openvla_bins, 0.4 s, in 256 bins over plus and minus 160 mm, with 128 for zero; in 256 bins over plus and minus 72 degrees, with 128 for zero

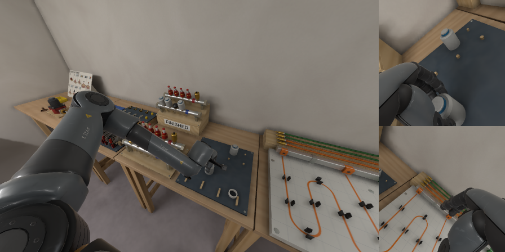R 470 82 183, 0 82 58, 38 -53 76, 96, tips 17 -13 122, 29 106 123, 6 107 125, -18 107 121. L 102 201 632, 0 82 58, -44 52 -73, 37, tips 17 -21 124, 26 -75 124, 6 -74 125, -13 -40 64. Base. Head 22 36. Camera 576, 0 -81 -58

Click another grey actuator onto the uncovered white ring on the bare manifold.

128 128 128 128 128 128 255 128 128 128 128 128 128 128 128 128 128 128 128 128 121 123 128 128 128 59 128 128 128 128 129 128 128 130 128 128 128 126 128 128 128 128 128
